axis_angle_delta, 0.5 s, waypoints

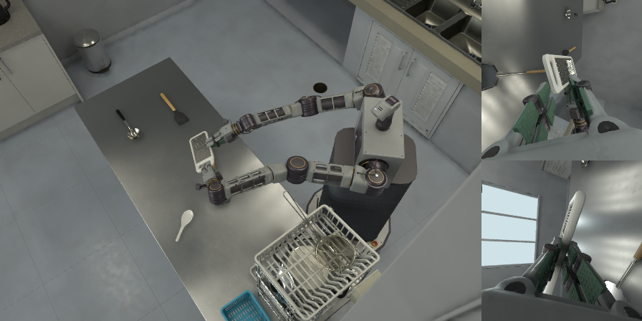R 864 85 265, 82 43 -38, -38 -8 -92, 13. L 823 278 332, 38 -78 -50, 52 -27 81, 36. Camera 411 1201 2026, 13 -50 -85, -98 -17 -5

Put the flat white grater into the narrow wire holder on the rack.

right position: -0.2 -0.6 -0.3; rotation: 0.84 0.36 -0.40 3.3; gripper: 0.0
left position: 0.4 -0.7 0.6; rotation: -0.99 0.09 -0.05 2.8
